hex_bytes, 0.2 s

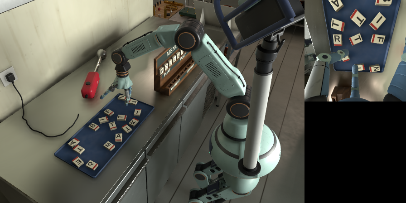R -158 866 988, -3 99 -14, -49 11 86, 101, tips 0 -27 147, 98 57 127, -31 18 146. Base. Camera 971, -1 66 75, 100 1 0

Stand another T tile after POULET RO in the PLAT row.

9967F79907297317BA49F800800800800800800800800800800800800
